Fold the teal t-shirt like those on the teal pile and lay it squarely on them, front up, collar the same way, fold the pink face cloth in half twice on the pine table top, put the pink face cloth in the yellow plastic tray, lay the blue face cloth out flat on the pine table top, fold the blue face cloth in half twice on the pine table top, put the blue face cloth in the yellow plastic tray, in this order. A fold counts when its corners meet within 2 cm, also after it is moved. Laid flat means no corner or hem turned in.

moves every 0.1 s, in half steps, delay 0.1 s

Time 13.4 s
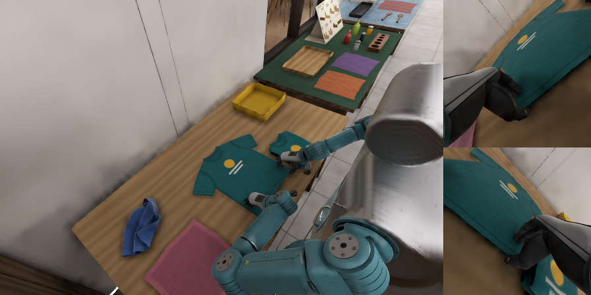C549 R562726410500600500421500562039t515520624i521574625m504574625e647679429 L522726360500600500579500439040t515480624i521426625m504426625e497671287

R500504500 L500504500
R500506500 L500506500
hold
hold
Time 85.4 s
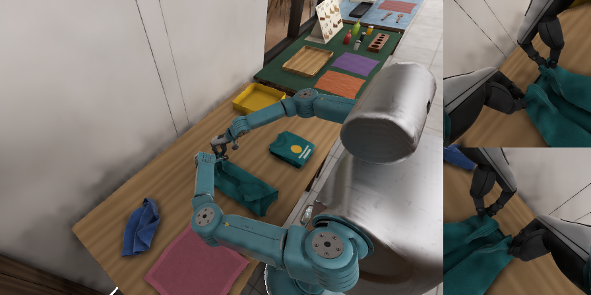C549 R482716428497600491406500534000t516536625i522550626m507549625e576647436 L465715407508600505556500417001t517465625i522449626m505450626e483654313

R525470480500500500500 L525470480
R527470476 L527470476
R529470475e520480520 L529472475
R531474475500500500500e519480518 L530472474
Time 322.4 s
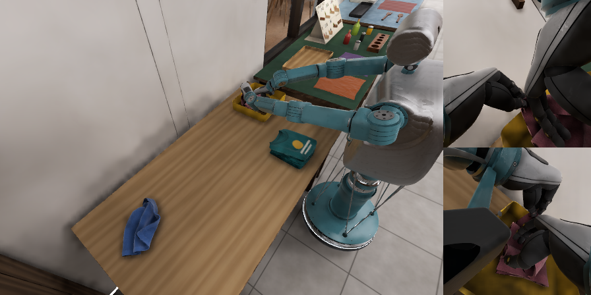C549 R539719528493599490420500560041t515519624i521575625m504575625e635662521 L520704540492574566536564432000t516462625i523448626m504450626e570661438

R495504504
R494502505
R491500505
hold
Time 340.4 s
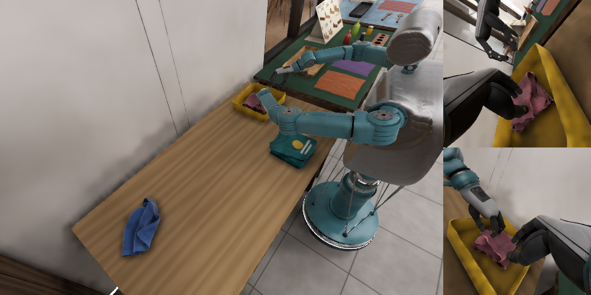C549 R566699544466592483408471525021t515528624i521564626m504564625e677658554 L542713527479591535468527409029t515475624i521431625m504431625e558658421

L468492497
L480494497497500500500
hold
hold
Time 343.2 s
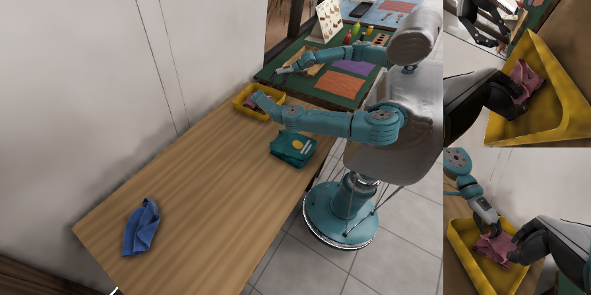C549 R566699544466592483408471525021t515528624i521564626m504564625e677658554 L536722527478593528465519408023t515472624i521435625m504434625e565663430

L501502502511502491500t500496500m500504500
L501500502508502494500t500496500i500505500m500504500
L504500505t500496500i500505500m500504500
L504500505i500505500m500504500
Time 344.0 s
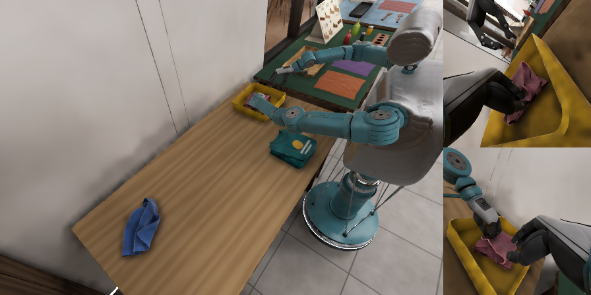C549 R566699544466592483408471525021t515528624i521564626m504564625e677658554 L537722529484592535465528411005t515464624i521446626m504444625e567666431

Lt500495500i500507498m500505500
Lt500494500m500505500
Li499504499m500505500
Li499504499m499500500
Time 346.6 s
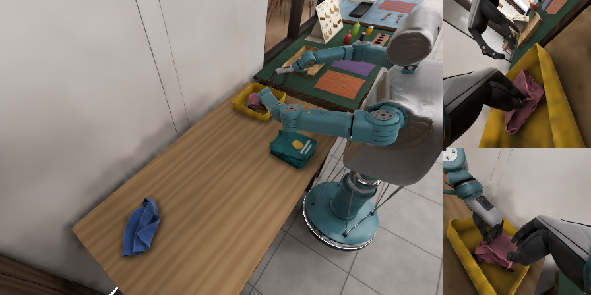C549 R566699545466592483408471525021t515528624i521564626m504564625e677658554 L546718530487595529476525406000t513462625i521449626m504452624e562660427

L510508500499496496500
L508506501
L506504501499498498500
L503502500
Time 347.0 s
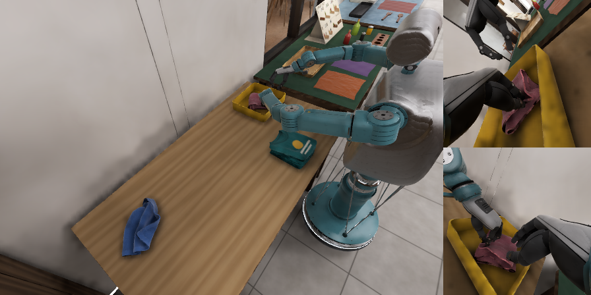C549 R566699544466592483408471525021t515528624i521564626m504564625e677658554 L548719530489595528479525406000t513462625i521449626m504452624e562660427

hold
hold
R501506502503498498500t500504500i500494500m500495500 L498492501503500498500
R500510503506496498500 L496482501505498496500
R500514503506494498500t500504500i500494500m500495500e494494499 L494480499506498495500
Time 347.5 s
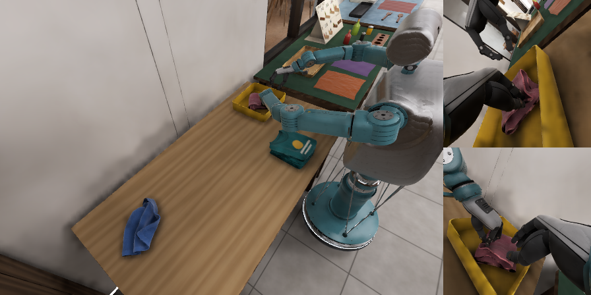C549 R567699545467593484407471524019t515529624i521563626m504563625e677658554 L548719530490595529480526406000t513462625i521449626m504452624e562660427

R498516501506494498500t500504500i500494500m500495500e494494499 L494480502506498495500
R500516503506496498500t500504500i500494500m500495500 L494484502508498494500
R498516504504496499500t500504500i500494500m500495500 L492486503508498494500
R498518504503494498500t500504500i500495499m500494499 L492486506508498494500
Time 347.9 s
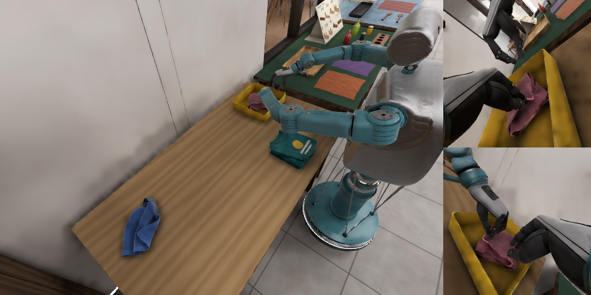C549 R566703545469594487406471519006t516534624i521555626m504556626e676657554 L547714531493594533482531407000t513462625i521449626m504452624e560660425

R500520503503494498500t499504500m500495500 L495488509506498495500
R498520504500494497500t499504500m500497500 L497490512506498495500
R497522502499492496500t500504500 L497488515508498494500
R497524502498492494500t500502500 L496490518509498493500
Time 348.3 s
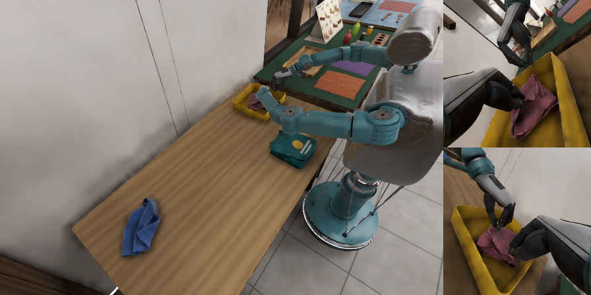C549 R566707546471595487405473515000t515539624i521551625m504551625e675658553 L546712533496592538485537408000t513462625i521449626m504452624e561661426

R498522504498494494500t501505498i500497499m500498499 L499494518509498495500
R500514503t501509497i499493498m500497499 L499496511
R498504501499498498500t501511496i499491497m500496498
Rt500503499i499496499m500499500 L500500500502500499500
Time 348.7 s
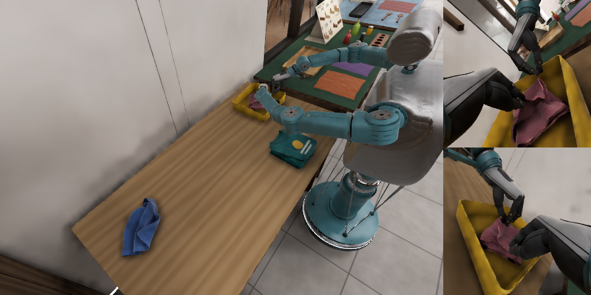C549 R566711547475596485403476511000t515541624i521551625m504549625e672659552 L546710536499590543488542410000t513461625i521449626m504452624e564664428

R500500500i500497499
Rm500501500
hold
R500504500502502499500t501503499 L500498500
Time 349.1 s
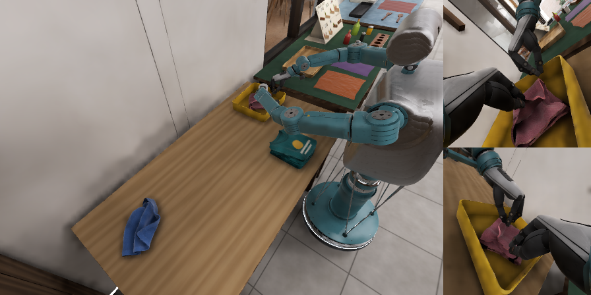C549 R566711547475596484403477510000t515541624i521550625m504549625e672659552 L546710536499590544488543411000t513461625i521449626m504452624e564664428

R498516491504504502500 L498496501
R497526482506508505500 L497494502
R495530481506508505500 L497492502
R493526485508508504500 L498492501
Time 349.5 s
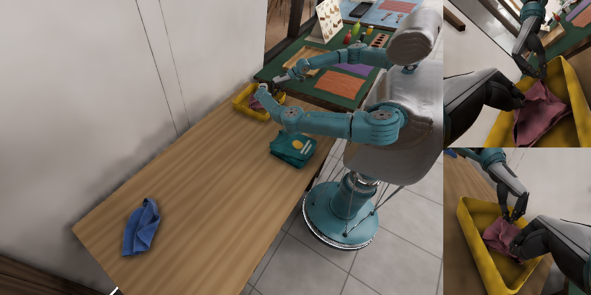C549 R565714545474596488404475513000t515541624i522550625m504550625e672660552 L545709536499590544488543411000t513461625i521449626m504452624e564664428

R493524488508508504500 L498494501
R494518489507506502500i499498499 L497494502
R494514495507504502500 L497494502
R490512500507504502500 L498494501
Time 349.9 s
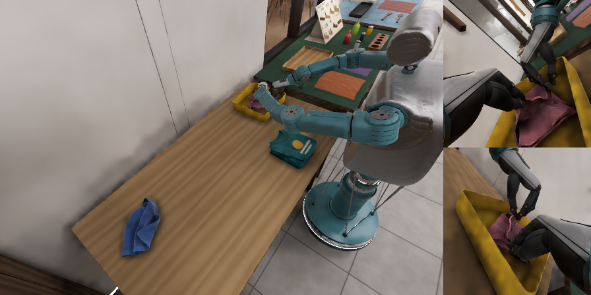C549 R564719542471595494405472516000t515541624i521550625m504550625e672666549 L545708537499590544488543411000t513461625i521449626m504452624e564663429

R487510503506504501500 L498496501
R485506504506502501500t501505499i500496499m500497500 L498496501
R491502505t501509497i500493497m500496499e490496497 L498496501
R497502502t501511496i499491496m501496498e496494501
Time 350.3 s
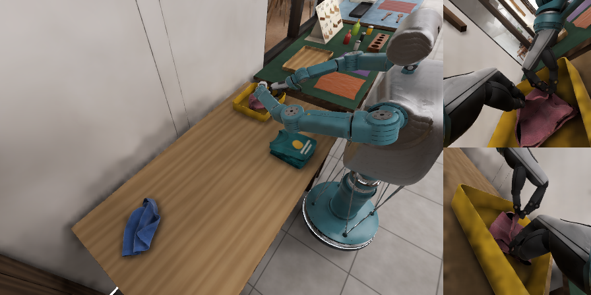C549 R561721543470595499406470517000t515541624i521551626m504549625e670668548 L545707537499590544488543411000t513461625i521449626m504452624e564662429

Ri499492497m501496498
hold
Ri499492497
hold
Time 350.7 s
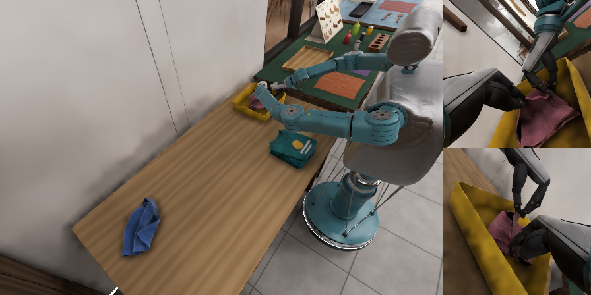C549 R561721543470595499406470517000t515542624i521550625m505548625e669668548 L544707537499590544488543411000t513461625i521449626m504452624e564662429

R498506501496498505500
R498510504493494511500 L500502497503500498500
R498514507493492513500
R498512507493492513500 L503504498503502498500
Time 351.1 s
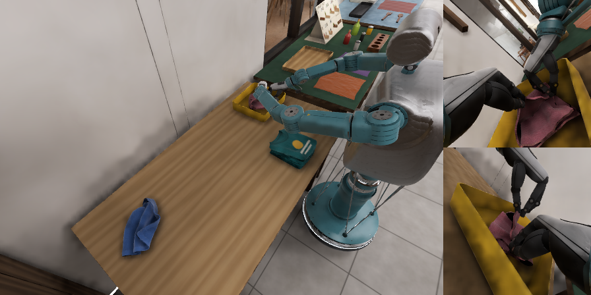C549 R560723544465594495407466516000t514542624i521550625m505547625e670668548 L544707537500589545488544411000t513461625i521449626m504452624e564663429

R498508504496496508500 L510506497503502498500
R500502503 L517512492505502496500
L518512491505500496500
L519512493505500496500
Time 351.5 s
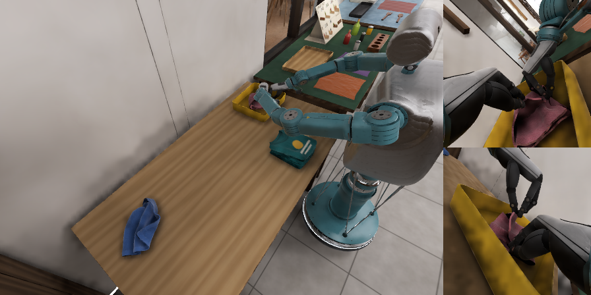C549 R560724544460592492409462514000t514542624i521550625m505547625e670669548 L547708536502588547488547413000t512461625i521449626m504452624e563665427

L519514493
L519514493503502498500
L515514493
L512514496500502497500
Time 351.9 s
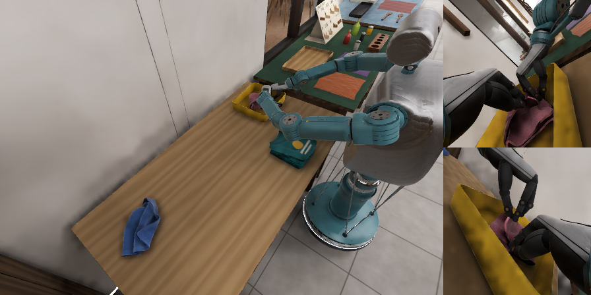C549 R560724544461592492409462514000t514542624i521550625m505547625e670669548 L551711534504587549489549414000t512461625i521449626m504452624e562668423

L510514497499502496500
L512516496499500496500e502504499
L512516496499500496500e500504497
L509514495e502506499
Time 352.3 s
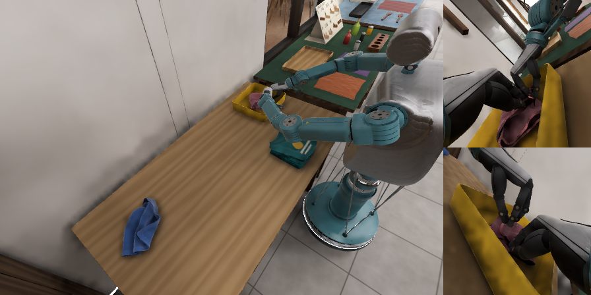C549 R560724544461592492409462514000t514542624i521550625m505547625e670669548 L554714533506587549489549414000t512461625i521449626m504452624e563670422

L506512498e502506499
hold
hold
hold
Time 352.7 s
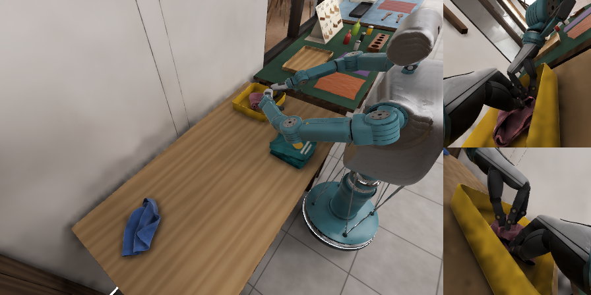C549 R560724544461592492409462514000t514542624i521550625m505547625e670669548 L555716533507587549490549414000t512461625i521449626m504452624e563671422

L503504500500502497500
L506510501
L507514502501500494500
L506514501
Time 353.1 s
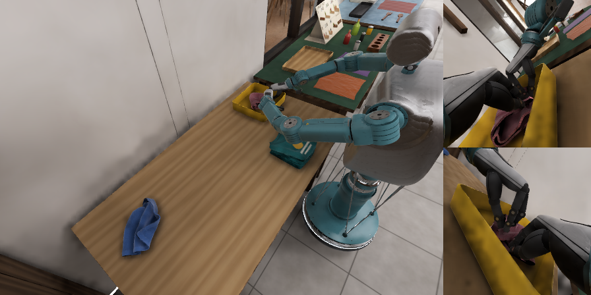C549 R560724544461592492409462514000t514542624i521550625m505547625e670669548 L555717533509587549490550414000t512461625i521449626m504452624e564672422

L506514501500502497500
L507514502500502497500
hold
L503502500500500497500
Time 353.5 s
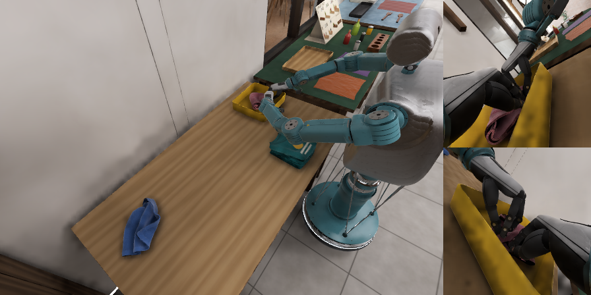C549 R560724544461592492409462514000t514542624i521550625m505547625e670669548 L557720533512586549491550414000t512461625i521449626m504453624e566675423

hold
hold
L497506500498500501500
L497510500
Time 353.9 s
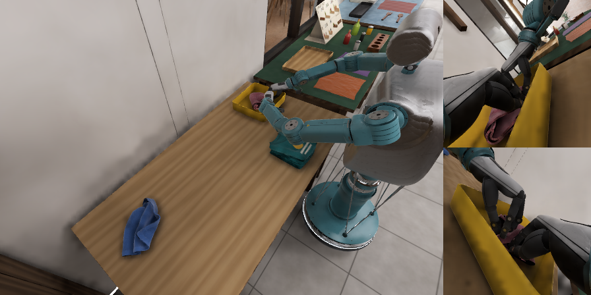C549 R560724544461592492409462514000t514542624i521550625m505547625e670669548 L557720533513586549491550414000t512461625i521449626m504453624e567675423

L498510501498500501500
R500500500 L497510502
R503492500497500500500 L498508501498500501500
R505484504496498498500
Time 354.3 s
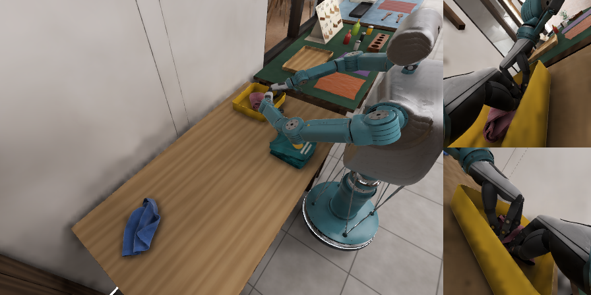C549 R560724544461592492409462514000t514542624i521550625m505547625e670669548 L556722534512587548491550414000t512461625i521449626m504453624e568676424

R508480504498498497500
R507480502496498495500
R502480499494496492500
R495472506493494488500
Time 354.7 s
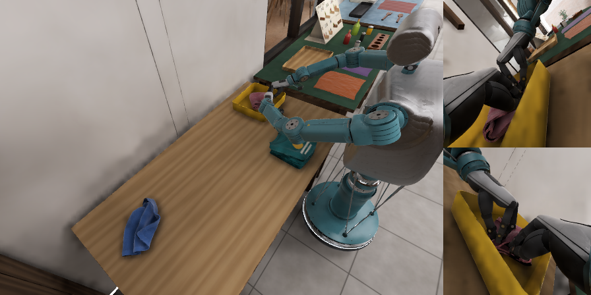C549 R562719544463592489407465514000t514542624i521550625m505547625e671664550 L557722533512587548490549413000t512461625i521449626m504453623e568676424

R493472511493494485500
R495472509492494486500e477456500
R498482501491496492500e487476500
hold
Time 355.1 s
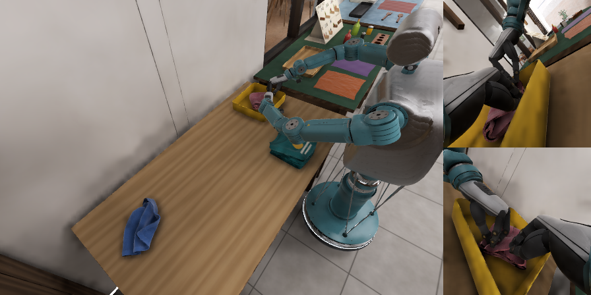C549 R561714546473595483404474511000t514542624i521550625m505547625e666653551 L556722533512587548490549413000t512461625i521449626m504453623e568676424

hold
R499500498500500500500
hold
Rt501503499i500497499m500501500
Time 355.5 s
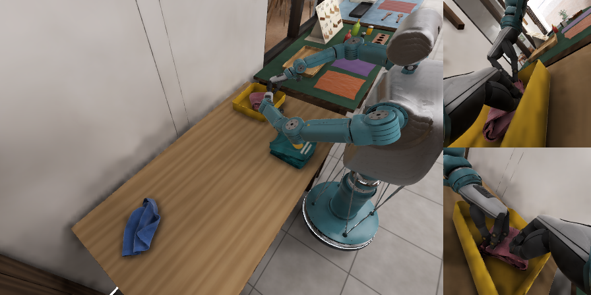C549 R561713545473595482404475511000t514542624i521550625m505547625e665652551 L556722533512587548490549413000t512461625i521449626m504453623e568676424

R498504501t501502499i500499499m499502500
R495510496499498508500
R489518493499496516500
R489522493499496518500
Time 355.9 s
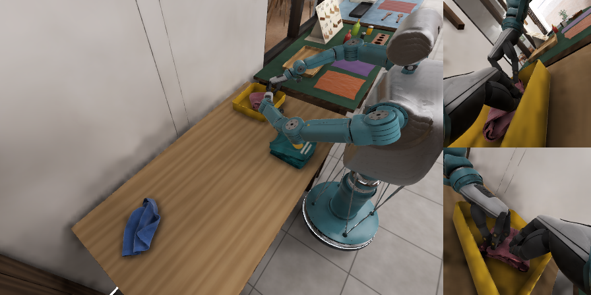C549 R560715545470593481405471510000t515541624i521551625m504549625e665653551 L556722533512587548490549413000t512461625i521449626m504453623e568676424

R491522492499498516500m501500500
R495522494500500513500
R498522497501498512500
R499524498502498509500
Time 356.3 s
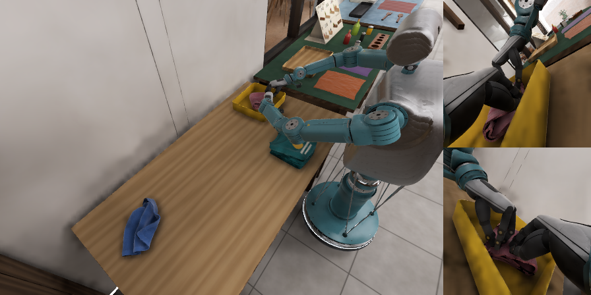C549 R558719543460590480408461509000t515541623i521551625m505549625e667662549 L556722533512587548490549413000t512461625i521449626m504453623e568676424

R500524500501500507500t501506498i499494498m500496499
R500514500501500504500t501510496i499492497m500495498
Ri499492497
Rt502510497i499492497
